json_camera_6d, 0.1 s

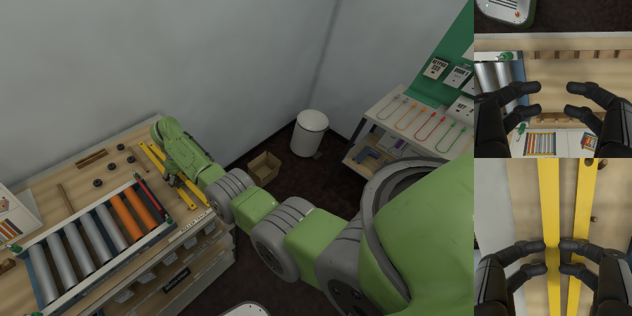R -201 82 885, 3 64 77, -73 54 -42, 15, tips 18 -16 130, 18 15 130, -18 15 130, -18 -16 130. L -605 365 496, 0 62 79, -78 49 -39, 32, tips 19 24 131, 18 -23 131, -18 -24 131, -18 24 130. Base. Head -26 52. Camera 1646, 0 -61 -79
{"right": {"position": [-0.201, 0.082, 0.885], "rotation": [0.679, 0.555, -0.481, -0.734, 0.536, -0.417], "gripper": 0.015, "thumb": [0.018, -0.016, 0.130], "index": [0.018, 0.015, 0.130], "middle": [-0.018, 0.015, 0.130], "ring": [-0.018, -0.016, 0.130]}, "left": {"position": [-0.605, 0.365, 0.496], "rotation": [0.630, 0.612, -0.478, -0.777, 0.495, -0.390], "gripper": 0.032, "thumb": [0.019, 0.024, 0.131], "index": [0.018, -0.023, 0.131], "middle": [-0.018, -0.024, 0.131], "ring": [-0.018, 0.024, 0.130]}, "base": [0.000, 0.000, 0.000], "head": [-0.454, 0.907]}

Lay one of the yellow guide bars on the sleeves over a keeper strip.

{"right": {"position": [-0.202, 0.078, 0.880], "rotation": [0.679, 0.555, -0.481, -0.734, 0.536, -0.417], "gripper": 0.000, "thumb": [0.018, -0.005, 0.123], "index": [0.018, -0.003, 0.119], "middle": [-0.018, -0.003, 0.119], "ring": [-0.018, 0.003, 0.119]}, "left": {"position": [-0.605, 0.365, 0.496], "rotation": [0.630, 0.612, -0.478, -0.777, 0.495, -0.390], "gripper": 0.032, "thumb": [0.019, 0.024, 0.131], "index": [0.018, -0.024, 0.131], "middle": [-0.018, -0.024, 0.131], "ring": [-0.018, 0.024, 0.131]}, "base": [0.000, 0.000, 0.000], "head": [-0.451, 0.906]}
